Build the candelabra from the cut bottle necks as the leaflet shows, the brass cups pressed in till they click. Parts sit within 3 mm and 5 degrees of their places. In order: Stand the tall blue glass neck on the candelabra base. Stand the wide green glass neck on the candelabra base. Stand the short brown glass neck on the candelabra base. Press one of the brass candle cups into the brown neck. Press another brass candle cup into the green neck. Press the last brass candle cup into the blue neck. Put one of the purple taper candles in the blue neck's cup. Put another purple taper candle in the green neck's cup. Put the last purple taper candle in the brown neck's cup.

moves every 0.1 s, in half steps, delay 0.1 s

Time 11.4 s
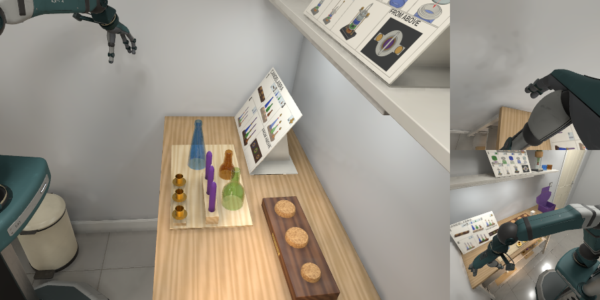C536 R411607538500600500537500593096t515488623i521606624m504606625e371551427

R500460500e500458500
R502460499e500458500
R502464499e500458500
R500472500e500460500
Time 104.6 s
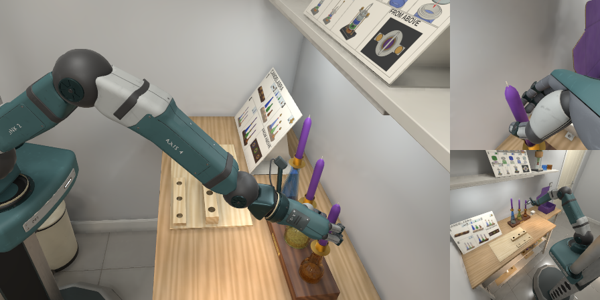C536 R569635374569554548558499418028t515526624i521568625m504569625e443559380

R487492491t500491500i500509500m500508500
R474480481500502500500t500494500i500505500m500505500
R455472470500506500500t500486500i500514500m500514500
R438470462500508500500t500480500i500519500m500519500
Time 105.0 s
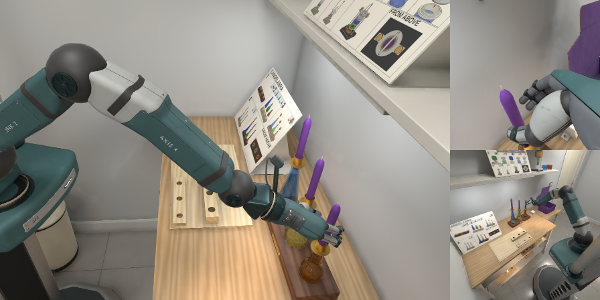C536 R563632371570554547556498417046t515517624i521577625m504577626e438555379

R425474457501510502500
R420478456502510503500
R433484462501508502500
R452490474501506502500
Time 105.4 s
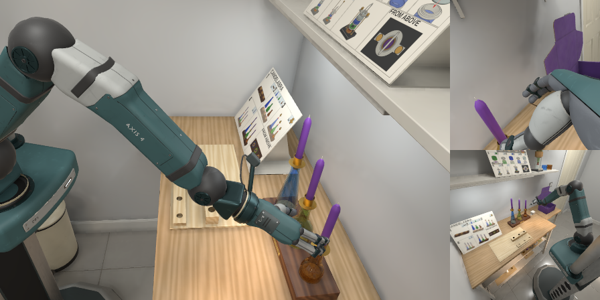C536 R550627363573554543551500414079t515500624i521594625m504594625e430547377

R477498486
hold
R500500500500500500500
hold
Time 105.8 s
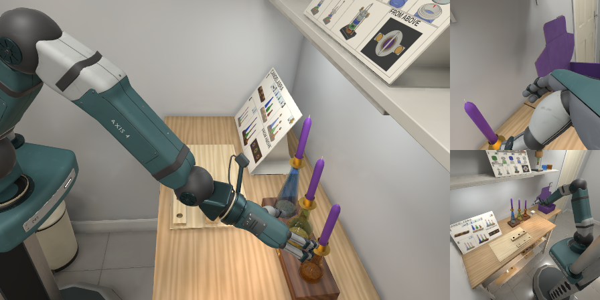C536 R545627360573554542549500413081t515499624i521594625m504594625e426544377

hold
hold
hold
hold
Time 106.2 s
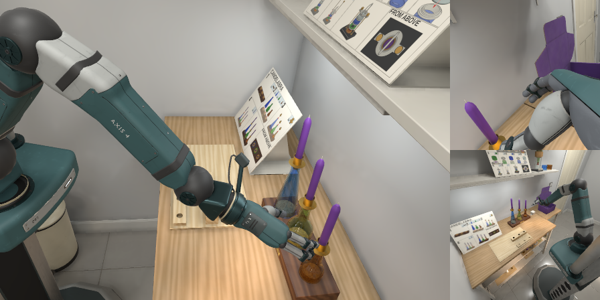C536 R545627360573554542549500413081t515499624i521594625m504594625e425544377

hold
hold
hold
hold
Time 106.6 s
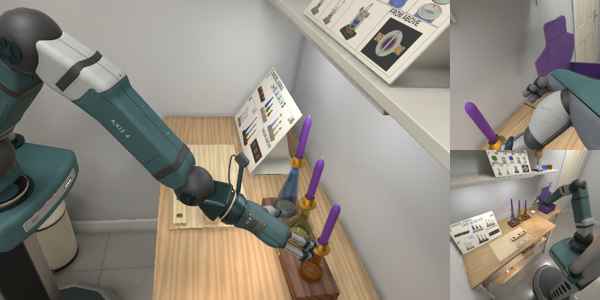C536 R545627360573554542549500413081t515499624i521594625m504594625e425544377

done
